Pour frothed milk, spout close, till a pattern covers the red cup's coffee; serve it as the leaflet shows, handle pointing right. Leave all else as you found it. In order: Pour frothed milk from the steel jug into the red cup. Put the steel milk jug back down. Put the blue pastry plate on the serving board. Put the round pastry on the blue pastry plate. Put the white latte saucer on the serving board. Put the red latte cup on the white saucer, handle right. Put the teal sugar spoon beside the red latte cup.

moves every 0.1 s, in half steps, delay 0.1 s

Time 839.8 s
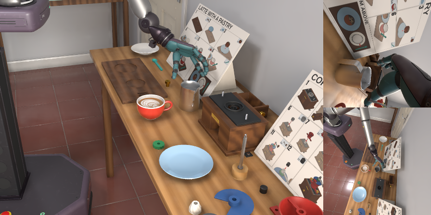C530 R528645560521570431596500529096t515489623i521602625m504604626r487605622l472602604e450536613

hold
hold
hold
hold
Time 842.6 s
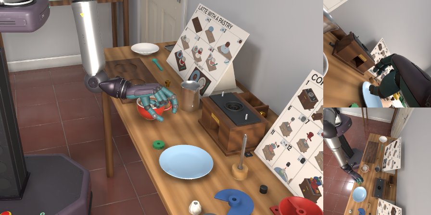C530 R507653497563572471576436507032t515521625i524568626m506568626r490540566l479538560e440548538

R447554371533502463500t500510500i500496500m500495500
R457550396529502468500t501508498i499494498m500494498r500500499l500501499
R468540427520502476500t500503500i500498500m500498500r500501500l500501500
R482526456514502483500t501508498i500496499m500496499r500500499l500500499
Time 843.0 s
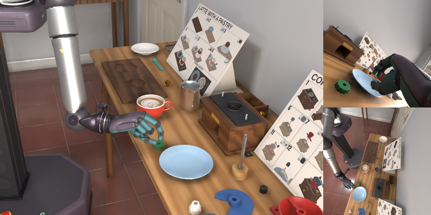C530 R499661477577562484562422493012t515533624i523559625m506560625r490540566l478539559e428571522

R490512479t500499501i501502501m500501501r500500501l501500501
hold
hold
hold
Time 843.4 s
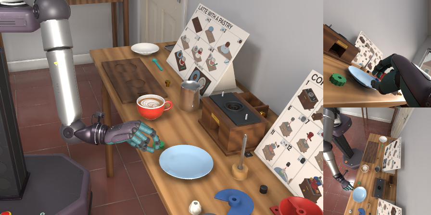C530 R498664473580559486558419489013t515533624i524561626m506561625r490540567l479539560e423580519

Rr500500499
R500498502
R500498504
R502498504
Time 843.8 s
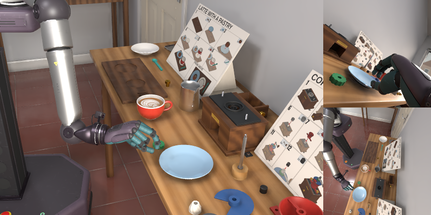C530 R498664473580559486558419489014t515532625i524561626m506561625r490540566l479539560e423580519

hold
hold
hold
R500506502
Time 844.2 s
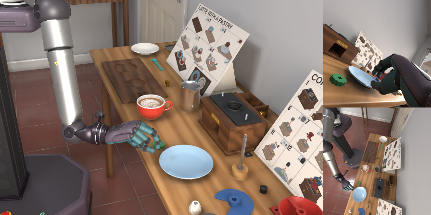C530 R498664473580559485558419489014t515532625i524561626m506561625r490540566l479539560e423580519

R500516502
R504532502
R508540501
R514538499
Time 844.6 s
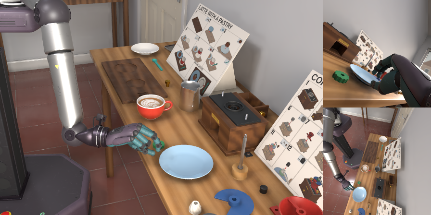C530 R499667473580559486558419489014t515532625i524561626m506561625r490540566l479539560e423582520

R518528498
R522514498
R522506498500500502500
R518500498
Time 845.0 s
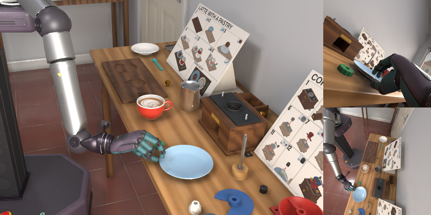C530 R502672472580558486558419489014t515532625i524561626m506561625r490540566l479539560e422590521

R514500499t500506500i500494500m500495500
R506504501
R498506502t500506500i500493500m500494500
Rt500500499i500493500m500494500
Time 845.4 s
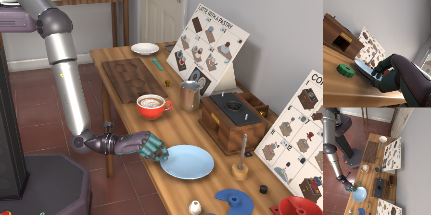C530 R505673472579559486558420489005t515537625i524556626m506556626r490540566l479539560e423592522

Rt500500499i500496500m500497500
Rt501515495i498492496m500494496r500500499l500500499
Rt503529488i496486493m499488492r500500497l500500497
Rt505537480i494482490m499483489
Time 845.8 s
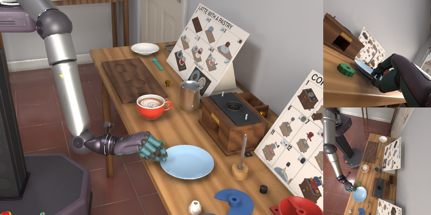C530 R504673472579559486558419489000t515539624i525553626m506554625r490540565l479539559e423593522

Rt505535481i494481490r500500497l501500497
R498496502m499483490r500500497
R498492502t505535480r500500497l501500498
R502482500r500500497l500500498
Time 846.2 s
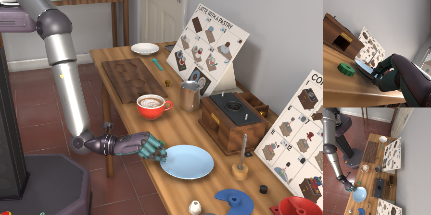C530 R504673472579559486558419489000t515541624i525553625m506553625r490540561l479539556e423593522

R508468501
R516450499r500501497l500500498
R526434496
R530422497
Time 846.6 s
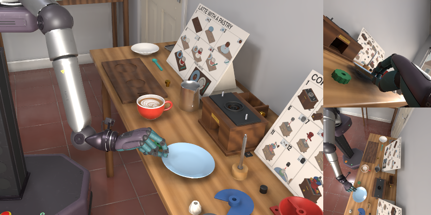C530 R506668472579559486558419489000t515541623i524553625m507553625r491540558l479539553e424589522

R530412501500498500500t505534481r499501499l500501499
R523410516500494500500
R509410535500488498500
R493418562500480498500t505532482i494480490m497481488r500501499l500501499
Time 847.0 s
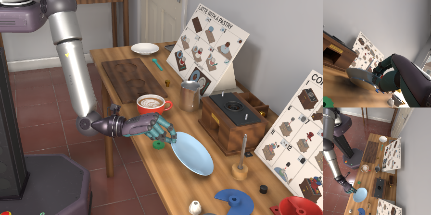C530 R511655472579560487559420490000t515543623i525553625m507555626r490541557l479540552e427576522

R476426588500474498500t505531483m497479487
R462440613500470500500
R453452628500466500500e507422515
R448464640500464500500e508434519
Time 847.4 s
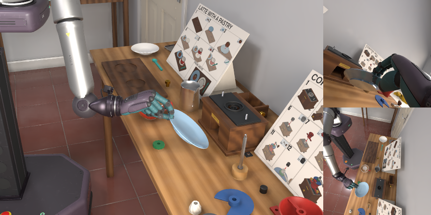C530 R507643487580559498559420498000t515543623i525553625m507555626r490542556l478541551e430561524

R447472644500462498500
R447478646500462498500
R447480646500462498500
R447484648500462498500
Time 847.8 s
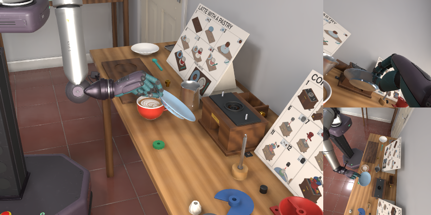C530 R499639511579559514558420511000t515543623i525553625m507555626r490542556l478541551e432550528

R445486648502462500500
R447490648502462500500
R447492648502462500500
R447494648500462498500
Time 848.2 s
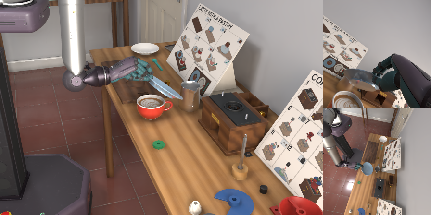C530 R491637532575560528556420521000t515543623i525553625m507555626r490542556l478541551e435545533

R447496648500462498500
R447498648500462498500t506531483m497479486r500501499e525494536
R447500648502464500500e514494521
R447504648502464500500e514498521
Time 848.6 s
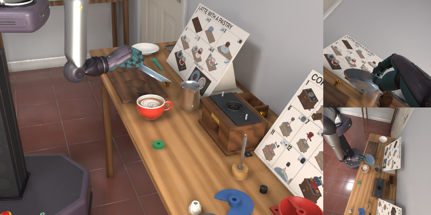C530 R482636560567559544549419533000t515543623i525553625m507555626r490542556l478541551e440542540

R449506648500462500500
R449508648500462498500
R449510648500462498500
R449516646502464500500
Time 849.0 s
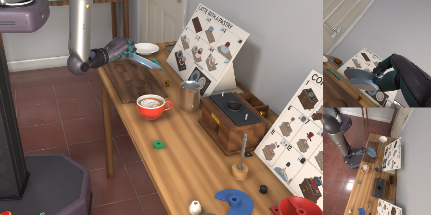C530 R473637584557559557542420542000t515543623i525553625m507555626r490543556l478541551e443542545

R449520644502464500500
R452528636502464500500
R455538627500466500500i494481491m497478485l500501500
R461550601500472500500
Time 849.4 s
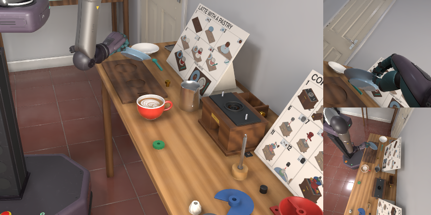C530 R465641608544559568532419549000t515543623i525553625m507555626r490543556l478541551e450546555

R468560573500478500500
R472566540500484500500
R477568510
R481562490
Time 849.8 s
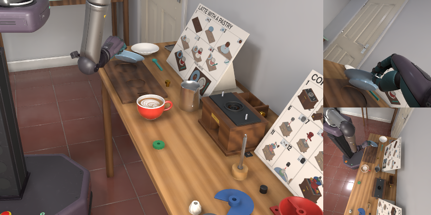C530 R459651620535559572526420554000t516543623i527553625m507555626r490543556l478542551e454556562

R486554481
R488544481
R491532485
R495520492
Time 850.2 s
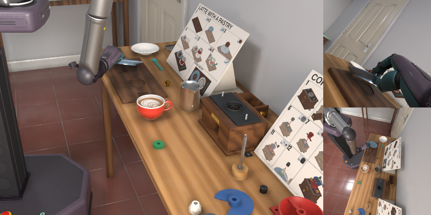C530 R457660618535559573525419553000t516542623i527552625m507554625r490543556l478542551e455566561

R496508496
hold
Rt506533482m498480487
hold
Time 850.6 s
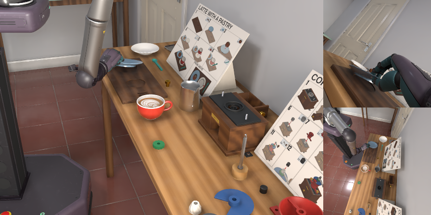C530 R457662617535559573525419554000t516542623i527552625m507554625r490543556l478542551e454569560

hold
hold
hold
R498500500
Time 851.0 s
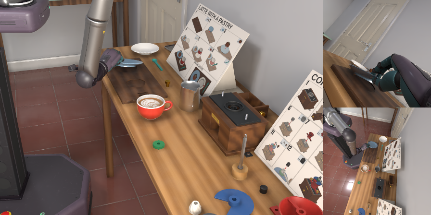C530 R457662617535559573525419554000t516542623i527552625m506554625r490543556l478542551e454569560

hold
hold
R500504496
R503512494502498498500
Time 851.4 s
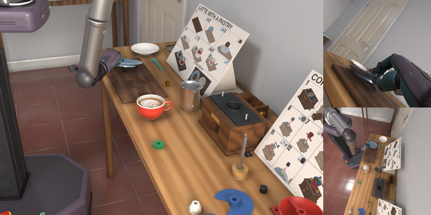C530 R457662617535559573525419554000t516542623i527552625m506554625r490543556l478542551e454569560

R503520492
R501528494
R499530494
R496528496t507534481
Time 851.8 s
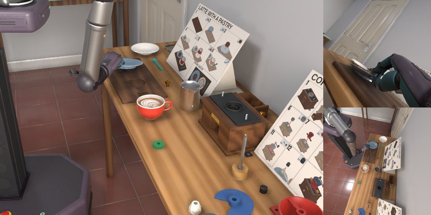C530 R457665616534558574524419553000t516541624i527552625m506554625r490543556l478542551e454572560

R496522496
R496516498t505527487i493486493m499486492
R500506500t501510496i497495498m500496497
R502498504t499499500i501501500m500502500
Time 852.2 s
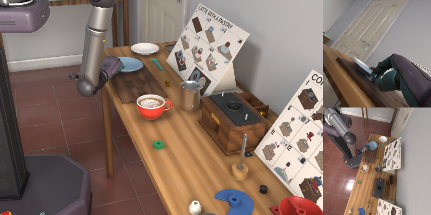C530 R457669615534558574524419553000t516540624i523553625m507553625r490543556l478542551e454576559

Rt500497500i503503500m499504500
Rt500496500i502505500m500505501
Rt499494500i501509500m500507501r500498504l501498503
Rt499494500i499506500r500499503l500499503
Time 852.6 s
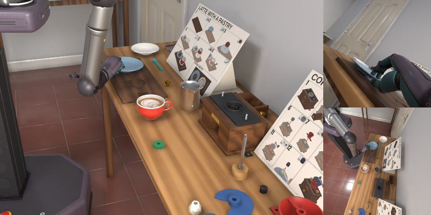C530 R457669616534558574524419553007t516536624i526557625m506557625r490543556l478542551e454576559

R498498500i498503500r500498506l500499504
Rt499495500i498500500r500499504l500499502
Rl500500502
Rt499495501i499500500r500500502l501498503
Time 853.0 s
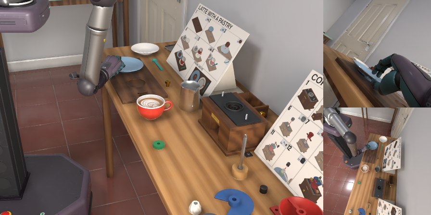C530 R457669616534558574524419553013t515533623i525561625m506561625r490540562l478540555e454576560

R498500498r500500502
R497500494r500500502l501499503
R493498487t499495502r500500502
R488494479r500500502
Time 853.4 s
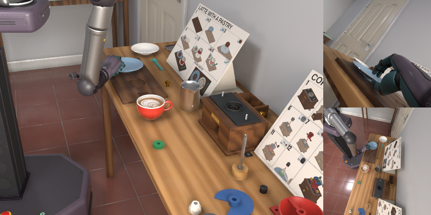C530 R457668615534558574524419553014t515533624i524561625m506562625r490540564l479539559e454576559

R482482474
R478468472498500498500
R483450488493498493500t500499500
R491438515487494489500t501502499i500501500m500501500
